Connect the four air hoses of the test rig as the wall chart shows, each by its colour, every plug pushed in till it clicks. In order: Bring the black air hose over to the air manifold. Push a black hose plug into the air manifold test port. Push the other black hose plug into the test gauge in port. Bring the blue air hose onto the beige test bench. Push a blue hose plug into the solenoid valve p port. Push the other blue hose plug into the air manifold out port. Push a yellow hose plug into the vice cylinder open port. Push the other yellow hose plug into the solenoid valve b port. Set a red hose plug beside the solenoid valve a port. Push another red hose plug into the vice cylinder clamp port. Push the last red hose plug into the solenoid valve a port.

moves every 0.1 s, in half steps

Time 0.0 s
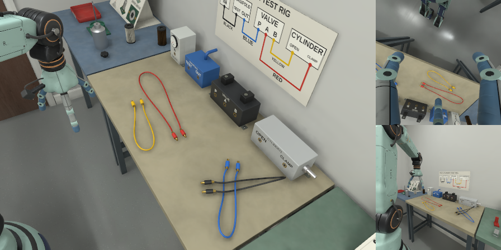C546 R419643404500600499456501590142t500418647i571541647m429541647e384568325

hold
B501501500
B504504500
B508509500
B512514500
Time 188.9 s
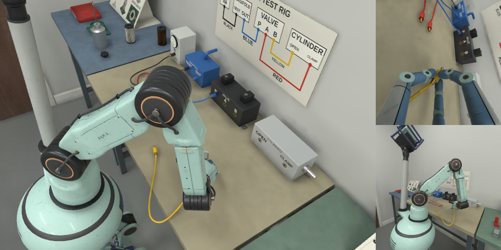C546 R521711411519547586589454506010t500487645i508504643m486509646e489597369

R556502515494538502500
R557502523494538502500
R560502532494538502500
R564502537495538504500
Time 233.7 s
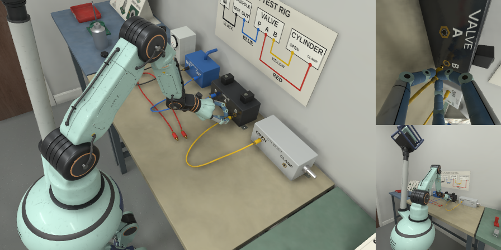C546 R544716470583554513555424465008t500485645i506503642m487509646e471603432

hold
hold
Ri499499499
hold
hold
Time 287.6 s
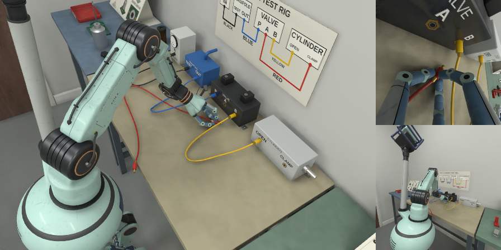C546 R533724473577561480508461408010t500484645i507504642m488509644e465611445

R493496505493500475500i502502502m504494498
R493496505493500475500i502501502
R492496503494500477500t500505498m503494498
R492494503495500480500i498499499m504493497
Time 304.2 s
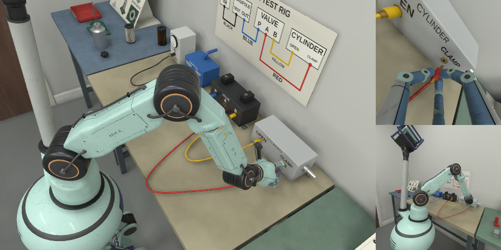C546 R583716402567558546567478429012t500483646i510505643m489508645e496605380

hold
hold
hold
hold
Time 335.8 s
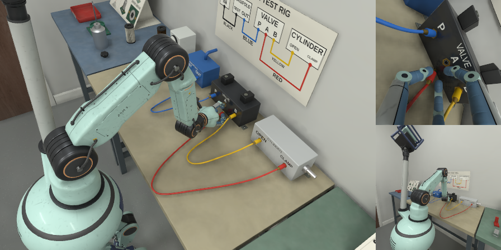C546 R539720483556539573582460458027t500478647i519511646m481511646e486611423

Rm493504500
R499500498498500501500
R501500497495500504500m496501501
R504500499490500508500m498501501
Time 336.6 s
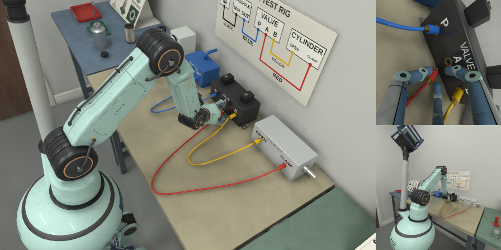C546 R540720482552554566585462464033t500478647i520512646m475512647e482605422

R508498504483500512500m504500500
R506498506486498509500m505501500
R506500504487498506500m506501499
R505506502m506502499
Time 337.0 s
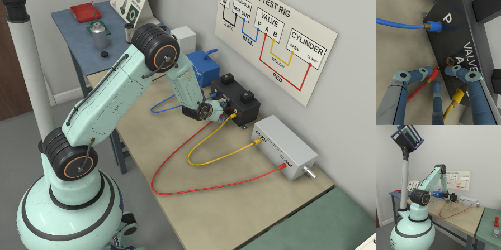C546 R540721483548565559588465467031t500478647i520512646m477510647e480602422

R503512503
R503516503m505503499
R503514503t500503500i497498500m505500500
R503512501t500503499i497498499m503498499
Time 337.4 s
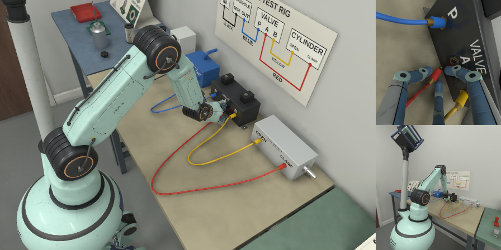C546 R541724483548565558588465467027t500479646i519511646m482511646e481604423

R502510499t500505498i493496497m506495497
Rt500507497i490494495m509493495
R502508499t500506498i491494496m508494496
hold
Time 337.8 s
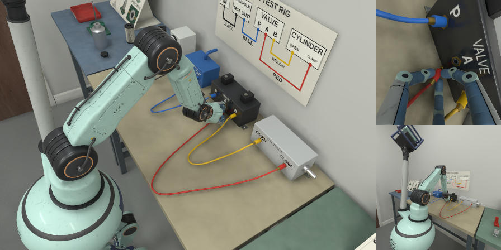C546 R541725483548565559588465467012t500484644i510506642m488509644e482605423

R502504499
R501502502t500505499m506494497
R499502503m507494497
R494502502500500500500i498499499
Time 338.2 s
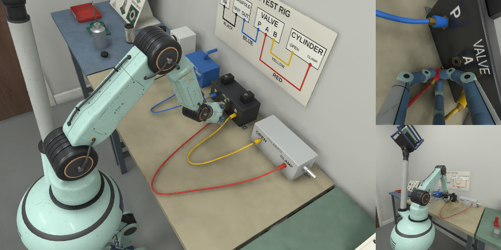C546 R540724483548565558588465467010t500485645i509505642m488510645e482604423

R489502504501504502500
R484502508t500506498i497499500m508493496
R480502509500504500500
R479502507500506500500
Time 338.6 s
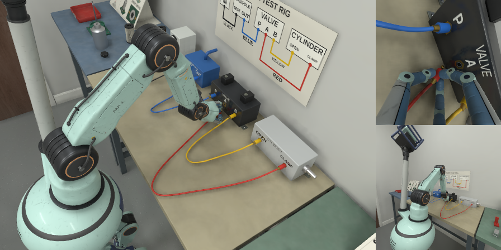C546 R537724484550565557586465464010t500486645i509505643m489511645e480604424

R481502507498506501500
R487502505
Rt500504498i498499499m505493497
R496504501500500500500i498500499m504493497
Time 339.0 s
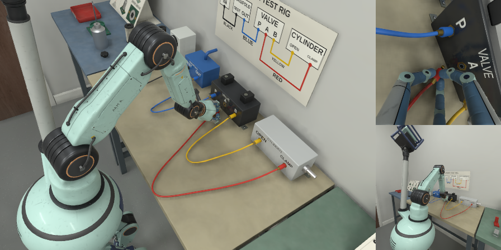C546 R535724485551566555586465462010t500486645i509504643m490511645e478603426

Rt500503498i499500499
R498502501i499500500m503493498
Rm504493497
Rt500505498i497499499m506492496
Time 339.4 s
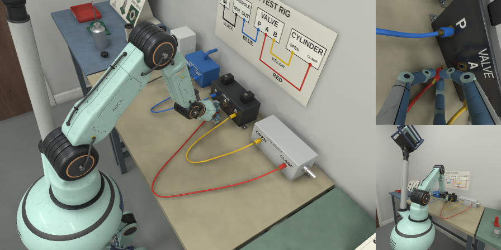C546 R535724485551565555586465462010t500485645i509505643m489511645e478603426

Ri496498498m507492495
Rt500506497
R500500500502500499500i495498497m507491495
R498498501503498497500t500507497
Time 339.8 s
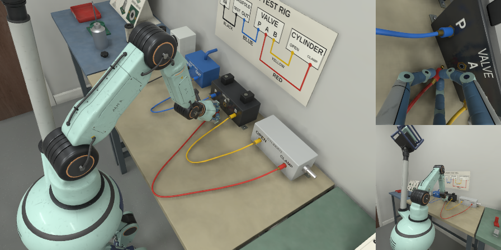C546 R535724485552565556586465462009t500485645i508504643m490510645e478603426

R499496498507496491500t500504498i499500499m504494497
R499496496514494487500i501500501
R499496496516494486500
R499494498516494486500t500504499i502501502m502494498
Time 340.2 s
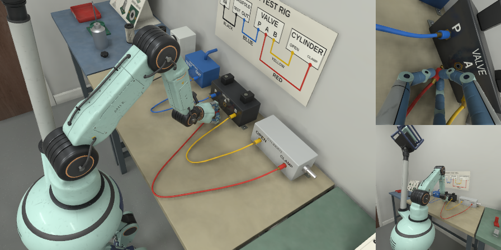C546 R535723485554556563584462462010t500485645i509504643m490510645e480606426

R497496499513494489500t500502499i502502501m500495499
R499496498510496492500
R499496498507498495500m501496499
R500498500
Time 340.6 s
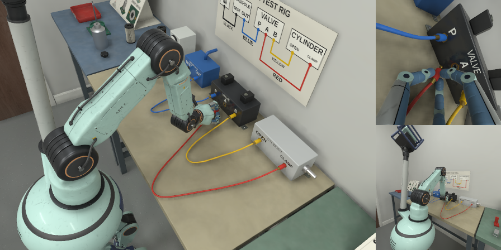C546 R534722485555547569583460461012t500484646i510506644m489510645e483608426

R500500500
hold
hold
R499494503492506494500
R497490503485512488500t500504499i499499500m503496498
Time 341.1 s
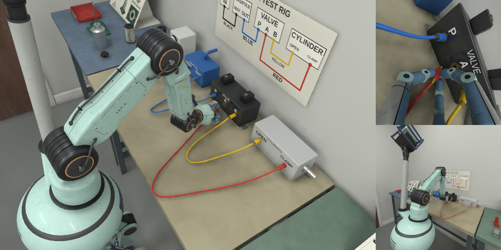C546 R534721485557547567581457461013t500484646i510506644m488510646e482607426

R496488506480516486500m504496498
R498486505478518484500t500506498i497498499m506495497
R496486508475520483500t500504498i499499499m504496497
R496488508474522481500t500505498i498499499m505494497
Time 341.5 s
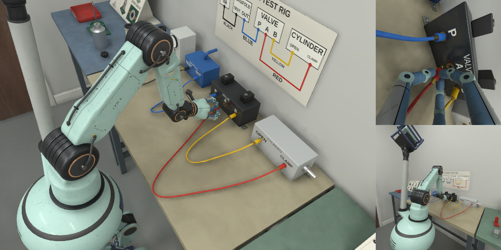C546 R534719485568549554572444459010t500485646i509505644m490510645e474605432

R498490507474522479500t500506497i498499498m506493496
R498492507474522481500t500507497i496498498m507492496
R500494506475520483500t500508496m508492495
R502494506478518484500t500509496i495497498m509491494
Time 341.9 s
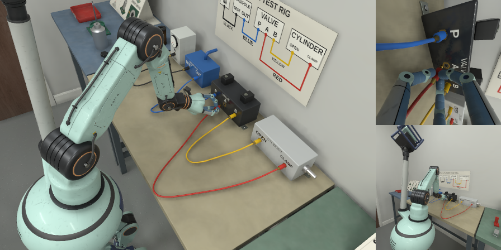C546 R535717486583546530555425463009t500485645i507504642m490510645e468606439

R501496504483516487500
R499500503489510491500
R501500502492506494500t500506497i501500500m503493497
Rt500503499i499501500m503495498
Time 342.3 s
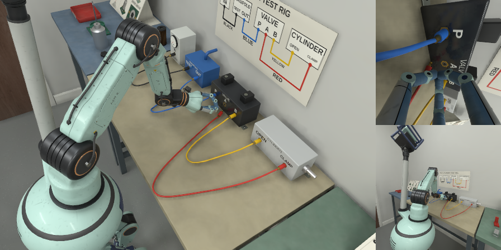C546 R535716486588543519547418467000t500490643i506502642m494505643e466609443

Rt500503499i497499499m505496498
Rt500498503i503502504m497501504
Rt500499503i502502504m498501504
Rt500500502m499500503
Rt500503501i498499501m503499501
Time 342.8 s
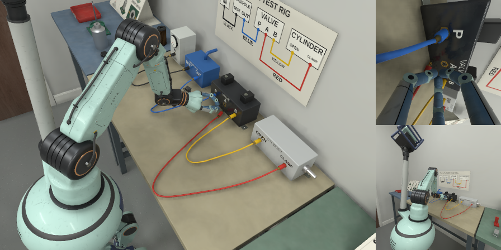C546 R535716486589542518546418467004t500490646i509505646m492505647e466609443

Rt500504500i496498500m504498500
Rt500494500i505503500m494504500
R502500499503500503500t500485500i513508500m487508500
R503500497507498508500
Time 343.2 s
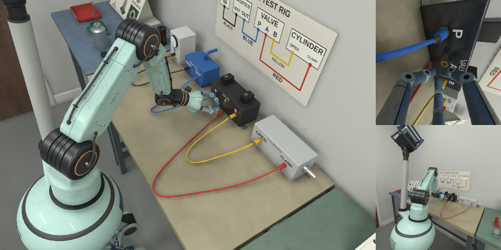C546 R535716486588544519548419466018t500482647i514508646m486508647e466609443

R507500495513492519500m491505500
R511500494519490525500
R514504491522490528500
R516506490523488530500
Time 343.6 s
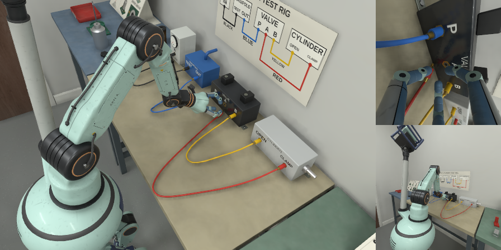C546 R537717485577555532564435459031t500476647i521512647m480512647e469604436

R516506490521488531500
R514508491521488531500
R512510492520490527500
R510510492516492522500
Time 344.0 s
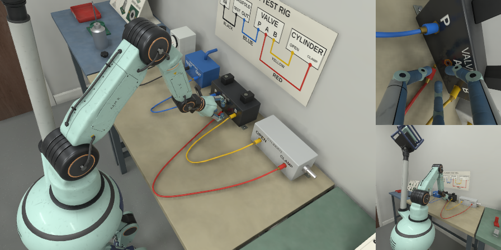C546 R539719484561564546579457456031t500476647i521512647m480512647e474601427

R507508495512492515500
R505506496508494510500
R504512499505494507500
R502518499501492502500t500501500i499499500m501499500
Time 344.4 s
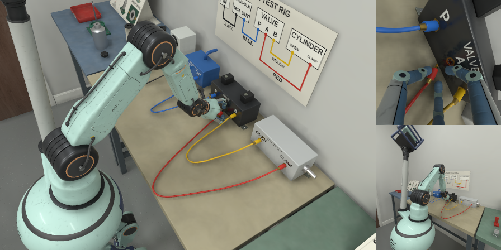C546 R540722483554566552583465458031t500476647i521512647m480512647e478602424

R502518499500488500500
R500516500500486500500t500504500i496497500m503497500
R500512500500488500500t500504498i496498498m504497498
R502512499500490500500t500506498i492495497m508495497
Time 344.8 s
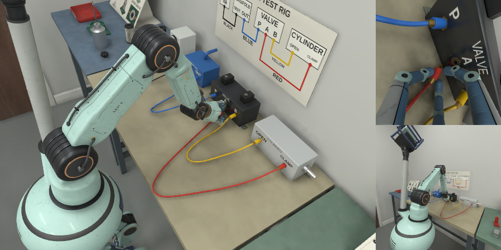C546 R540724483550566556587464465022t500482645i517510646m484510646e480604424

Rt500508497i489494495m511493495
R503508501
hold
R501504504m507493496
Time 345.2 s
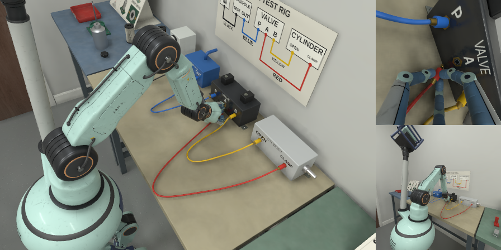C546 R540725483549566557587464466011t500485644i509505642m488510645e481604424

R501502504t500504499
R499502504502496499500
R496502506502494499500
R493502509500492500500
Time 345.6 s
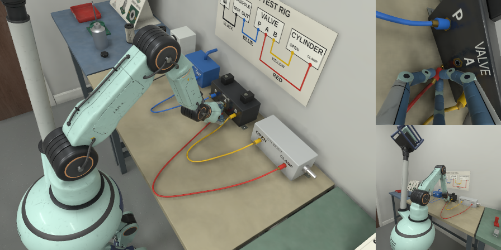C546 R539724483548566558588464468011t500485645i508505642m488510645e481604423

R489502510500490500500t500505498i497498499m508493496
R487502511503488501500
R488502508503490501500
R491502505500492500500
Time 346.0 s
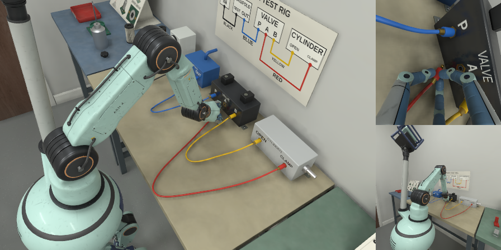C546 R536724485543565562590465474010t500485645i509505643m489510645e481604423

R493504505
hold
hold
hold
Rt500503499i498499499m503496498
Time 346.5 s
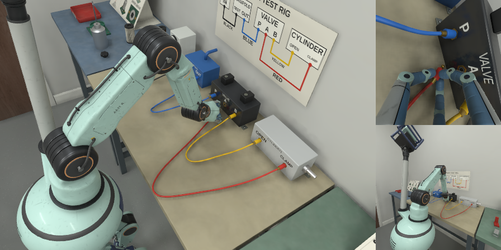C546 R536724486543565563590464476010t500485645i509505643m489510645e481604423

R499502503t500499500i499500500m501500500
R499502503500498500500t500498500i501501500m498501500
R498504505500494500500m499500500
R498504505500494500500
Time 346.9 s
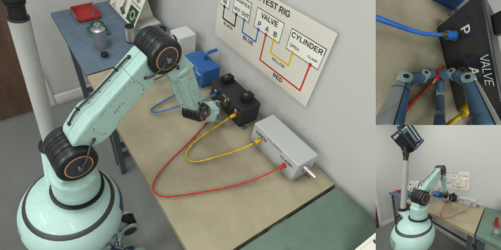C546 R536725486541565564591464478012t500486644i509506643m488512645e481604423

R498504507500494500500i501500500
R496504508500494500500
R498504505t500497502m500498500
Rt500496502
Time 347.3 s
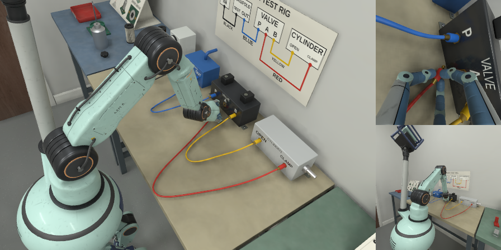C546 R535725487539565565591464480012t500486644i510506643m488513645e482605423

hold
Rt500495502m500497499
hold
Rt500494502
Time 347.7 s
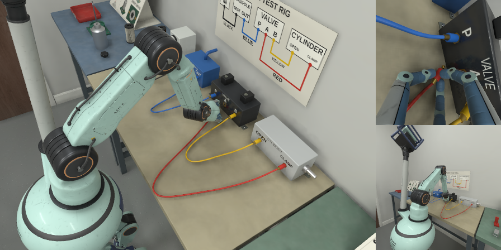C546 R535725487539565565591465481012t500486644i510506643m488512645e482605423

Rt500492504i504502504m495496502
Rt500497502i502502502m499495500
R500504500t500502500i497498499m505493497
R500504500t500507497i490495494m511491494
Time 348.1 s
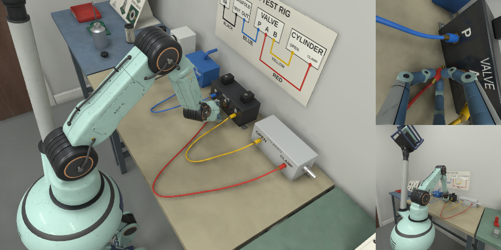C546 R535725487539565565591465481014t500485644i512507645m487511645e482605423

Rm510492494
Rt500507497i493496496
Ri494496497
R500502500m508493495
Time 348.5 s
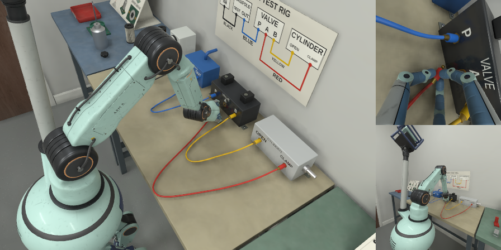C546 R535725487539565565591465481010t500486644i509505643m489510644e482605423

R500500500503500497500
R499498498509500495500
R499498498514500491500
R499496498516500490500i498499499m506493496
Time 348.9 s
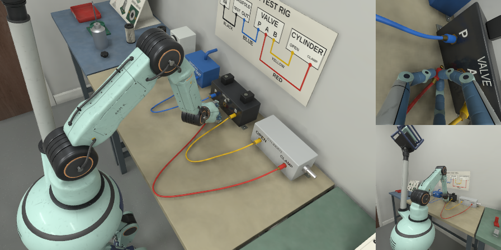C546 R535724487542558570590462478008t500486644i507504642m490511644e483606423

R499496496518500490500t500505498i502501501m503494498
R499494496516500490500
R499494498514500491500i502500501
R499494498511500494500t500504498i499500500m502495498
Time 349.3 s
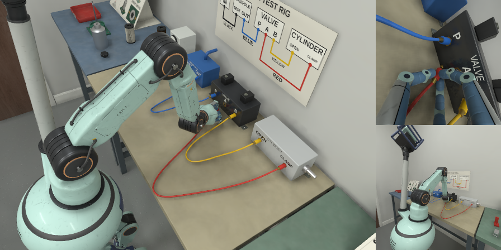C546 R535722486545547575587459473010t500486645i509504643m489511645e485609423

R500496500507500495500t500502499i501501501m500496499
R500496500
hold
Rt500503499m503496499
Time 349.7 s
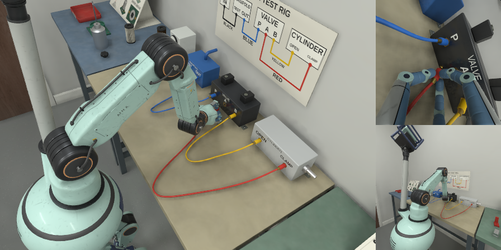C546 R535722486546545576587458473012t500485645i509505644m488510645e486610423

hold
hold
hold
R500498500499502498500i499500500
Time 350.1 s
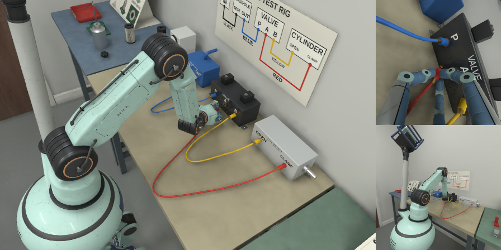C546 R535722486546545576586458472011t500485645i510505644m488510646e486610423

R500498500497504497500
R498496501496506495500
R498496501495510493500
R498496501493512492500
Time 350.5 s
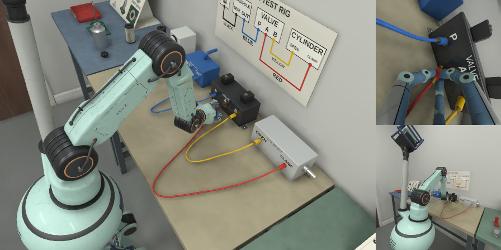C546 R535721486551545573584454470011t500485645i509505644m488510646e484609425

R497496499493512492500
R497494499493510492500
R499494498493510492500
R500496500493510492500
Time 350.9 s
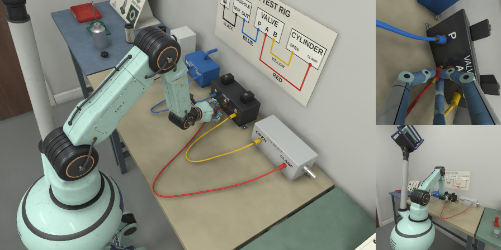C546 R535720486561546565577447466011t500485645i509505644m488510646e481607427

R498496501493512492500
R498496501495512491500
R498496501495510493500
R500496500496508495500
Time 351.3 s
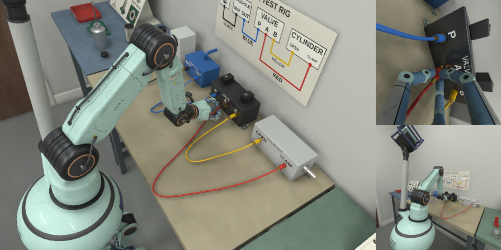C546 R535719486568545558571441462011t500485645i509505644m488510646e478607430

R500498500497504497500
hold
R500500500
R500500500500502500500
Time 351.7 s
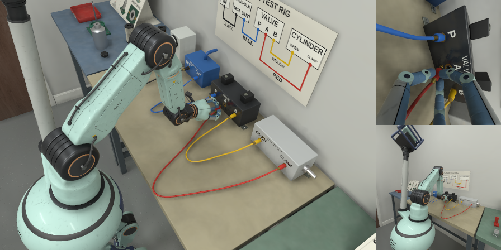C546 R535719485569545557570440462011t500485645i509505644m488510646e477607431

hold
hold
hold
R500498500499502498500
R500498500497504497500
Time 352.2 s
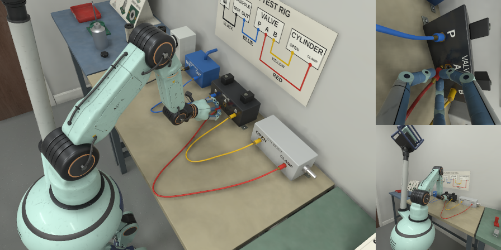C546 R535718485570544556569439461011t500485645i509505644m488510646e477607431

R500496500494508496500
R500496500492512496500m504497498
R500496500492512494500
R499496503492512494500
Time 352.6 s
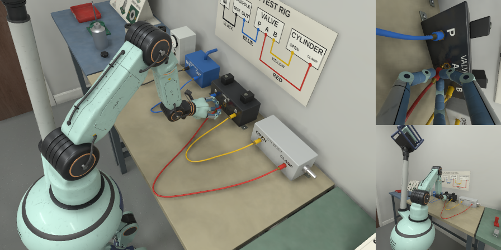C546 R535718485575544549564435460011t500485645i509505644m489511646e474606434

R499496503492514494500
R499496503492514494500
R500496500492512494500
R500496500490512495500
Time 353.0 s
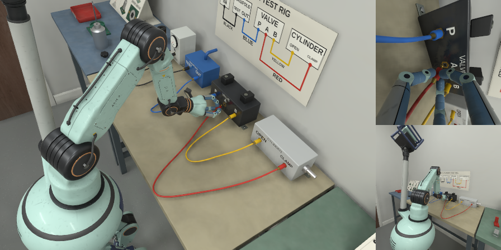C546 R535717485581544538558430459011t500485645i509505644m489511646e471606437

R501498502490512495500
R499498503492512494500
R500498500494510496500
R500498500497506497500
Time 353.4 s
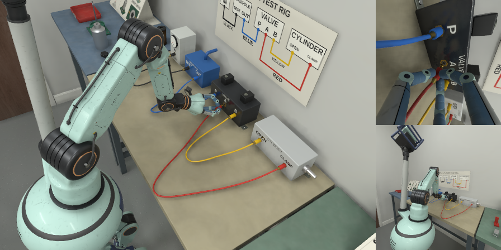C546 R536716485586543529552425459011t500485645i509505644m489511646e468607440

R500500500
Rt500504499m502496499
hold
hold
